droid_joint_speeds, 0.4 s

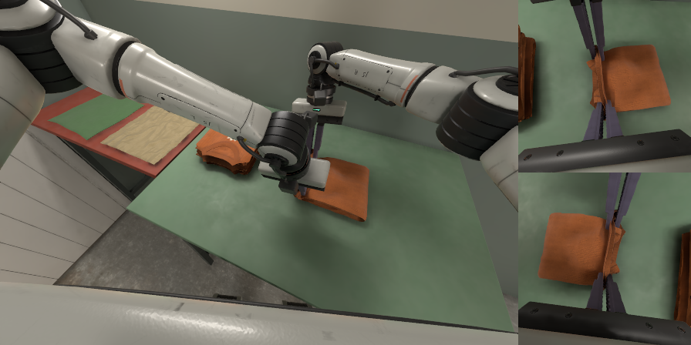R joints 91 9 -98 47 -78 100 -122, 539 -123 826, -27 -8 -96, 32 93 -17, 7. L joints 105 9 -111 109 -103 56 90, 415 -80 827, 29 -27 -92, -32 -93 17, 7. Torso joints 274. Base. Head 5 52. Camera 145 7 1236, 61 5 -79, 9 -100 0

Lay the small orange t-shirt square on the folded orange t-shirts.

[0.10, 0.05, 0.04, 0.08, 0.04, 0.08, 0.03, 0.95, 0.15, -0.04, 0.08, -0.02, 0.20, 0.10, -0.07, 0.95, 0.001, 0.000, 0.000, 0.000, 0.00, 0.00]
